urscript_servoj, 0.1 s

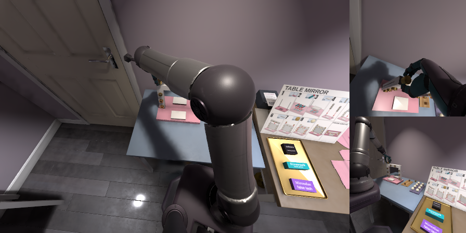R joints -57 33 -3 76 -35 53 70, 466 450 262, -1 0 -100, 100 3 -1, 23, tips 17 28 124, 25 65 126, 6 68 126, -10 40 63, -21 39 57. Torso joints 634. Base. Camera 5 182 745, 49 19 -85, 36 -93 0
servoj([-0.9964, 0.5675, -0.0446, 1.3308, -0.6028, 0.9234, 1.2236])
rq_move(193)
set_thumb([0.017, 0.028, 0.124])
set_index([0.025, 0.065, 0.126])
set_middle([0.006, 0.068, 0.126])
set_ring([-0.010, 0.040, 0.063])
set_little([-0.021, 0.039, 0.057])
set_torso([0.634])
set_base([0.000, 0.000, 0.0000])

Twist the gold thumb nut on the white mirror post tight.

servoj([-0.6928, 0.4998, 0.2288, 1.4481, -0.4436, 0.6178, 0.5306])
rq_move(164)
set_thumb([0.015, 0.022, 0.124])
set_index([0.024, 0.073, 0.125])
set_middle([0.006, 0.072, 0.126])
set_ring([-0.010, 0.040, 0.065])
set_little([-0.021, 0.039, 0.058])
set_base([0.000, 0.000, 0.0005])
